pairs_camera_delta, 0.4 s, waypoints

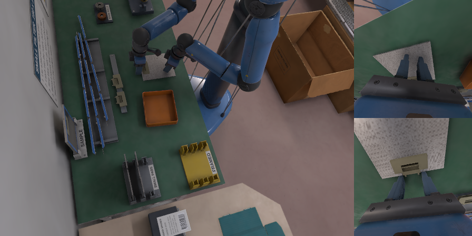R -201 -254 1271, -20 42 88, 24 90 -38, 46. L -50 -260 1285, -39 32 87, -24 87 -43, 24. Base. Camera 1082, 12 -41 -90

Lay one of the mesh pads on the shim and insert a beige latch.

R: position x=-18 y=-18 z=-16 rotation rx=+1.4 ry=-2.5 rz=-6.5 grip=-27 | L: position x=-18 y=+9 z=-28 rotation rx=-1.6 ry=+3.2 rz=+3.8 | base forward=+0 left=+0 turn_left=+0.0
